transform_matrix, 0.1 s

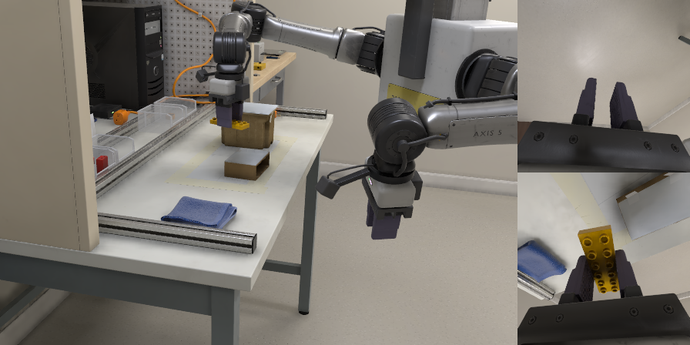R 512 -155 166, -1 0 -100, -85 -53 1, 31. L 485 424 139, -13 -21 -97, -32 -92 24, 22. Base. Camera 1013 1081 521, -40 -85 -34, -91 42 3
right matrix: 0.531 -0.848 -0.011 0.512 -0.848 -0.531 0.001 -0.155 -0.006 0.009 -1.000 0.166; gripper: 0.031
left matrix: 0.939 -0.317 -0.132 0.485 -0.339 -0.917 -0.211 0.424 -0.054 0.243 -0.969 0.139; gripper: 0.022
base: 0.000 0.000 0.000

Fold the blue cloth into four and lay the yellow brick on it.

right matrix: 0.590 -0.807 -0.003 0.549 -0.807 -0.590 0.005 -0.107 -0.006 -0.001 -1.000 0.149; gripper: 0.025
left matrix: 0.939 -0.317 -0.131 0.485 -0.339 -0.917 -0.212 0.425 -0.053 0.244 -0.968 0.139
